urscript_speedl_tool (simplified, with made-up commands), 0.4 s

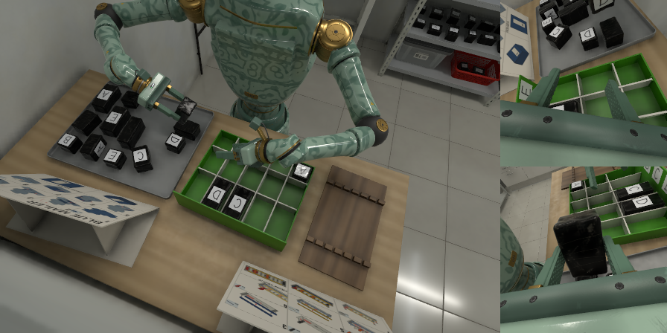R -190 709 605, 83 45 -33, -39 4 -92, 56. L -34 720 459, -77 54 33, 60 45 66, 68. Base. Camera 880, 4 87 49, 100 -4 0

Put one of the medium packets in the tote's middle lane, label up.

right: speedl(in_tool([0.113, 0.039, 0.111, 0.02, 0.91, -0.06]), a=5)
right: rq_move(132)
left: speedl(in_tool([0.117, 0.034, 0.019, 0.31, 0.77, -0.85]), a=5)
left: rq_move(98)
set_base([0.000, 0.000, 0.000])
